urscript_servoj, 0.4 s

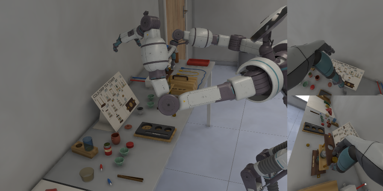R joints 115 21 -74 69 103 -72 -40, 854 51 277, 0 0 -100, 10 100 0, 34, tips 22 31 153, 33 85 155, 9 85 155. L joints 99 52 -11 101 41 -110 77, 755 506 603, 54 -33 -77, -53 -85 0, 119, tips 21 14 152, 30 -130 154, 6 -130 154. Torso joints 405. Base. Camera -613 1602 1189, 67 -58 -47, -68 -72 -8
servoj([1.9997, 0.3699, -1.2845, 1.1979, 1.8026, -1.2637, -0.6952]) # right
rq_move(182) # right
set_thumb([0.022, 0.031, 0.153]) # right
set_index([0.033, 0.085, 0.155]) # right
set_middle([0.009, 0.085, 0.155]) # right
servoj([1.7242, 0.9069, -0.1993, 1.7663, 0.7219, -1.9115, 1.3498]) # left
rq_move(0) # left
set_thumb([0.021, 0.014, 0.152]) # left
set_index([0.030, -0.130, 0.154]) # left
set_middle([0.006, -0.130, 0.154]) # left
set_torso([0.405])
set_base([0.000, 0.000, 0.0000])

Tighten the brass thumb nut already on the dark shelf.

servoj([1.9997, 0.3703, -1.2847, 1.1971, 1.8020, -1.2653, -0.6944]) # right
set_thumb([0.022, 0.030, 0.153]) # right
set_middle([0.009, 0.086, 0.155]) # right
servoj([1.7242, 0.9070, -0.1992, 1.7676, 0.7221, -1.9121, 1.3504]) # left
set_thumb([0.021, 0.013, 0.152]) # left
set_base([0.000, 0.000, 0.0001])
